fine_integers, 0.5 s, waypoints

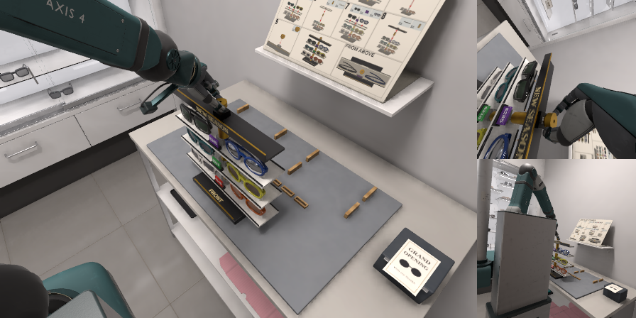R 253 -477 345, -26 -49 -83, 86 -52 3, 15, tips 15 24 124, 15 64 125, 7 45 63. Base. Camera -196 -159 712, 54 -44 -71, -66 -75 -3
25312,-47723,34548,23903,13349,-6991,1486,1500,2449,12402,1540,6404,12521,660,4468,6308,0,0,0

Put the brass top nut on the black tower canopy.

25239,-47764,34301,26624,11624,-4871,22,1789,3670,12098,1684,5226,12116,659,4471,6301,-24,0,0
